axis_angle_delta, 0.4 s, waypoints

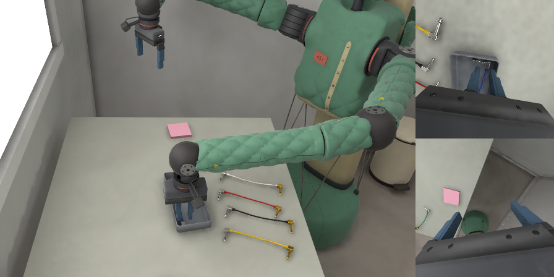R 758 -369 223, 0 0 -100, 0 -100 0, 110. L 1023 144 37, 0 0 -100, 85 -53 0, 21. Camera 1549 729 930, -56 -55 -62, -74 67 6

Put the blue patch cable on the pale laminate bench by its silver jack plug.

right position: 0.0 0.0 0.0; rotation: -0.72 -0.70 0.02 0.1
left position: 0.0 0.0 -1.8
